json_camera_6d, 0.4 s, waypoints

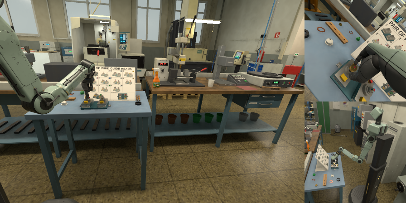R -485 -45 1065, -5 93 37, -45 -35 82, 20, tips 19 29 148, 20 84 150, 8 52 89, -13 49 79. Base. Camera 1320, 5 -93 -37
{"arm": {"position": [-0.485, -0.045, 1.065], "rotation": [-0.893, 0.124, -0.433, -0.447, -0.350, 0.823], "gripper": 0.020, "thumb": [0.019, 0.029, 0.148], "index": [0.020, 0.084, 0.150], "middle": [0.008, 0.052, 0.089], "ring": [-0.013, 0.049, 0.079]}, "base": [0.000, 0.000, 0.000]}

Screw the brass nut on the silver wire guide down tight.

{"arm": {"position": [-0.458, -0.040, 1.057], "rotation": [-0.893, 0.124, -0.432, -0.447, -0.350, 0.823], "gripper": 0.021, "thumb": [0.019, 0.028, 0.148], "index": [0.020, 0.083, 0.150], "middle": [0.008, 0.053, 0.089], "ring": [-0.013, 0.049, 0.079]}, "base": [0.000, 0.000, 0.000]}
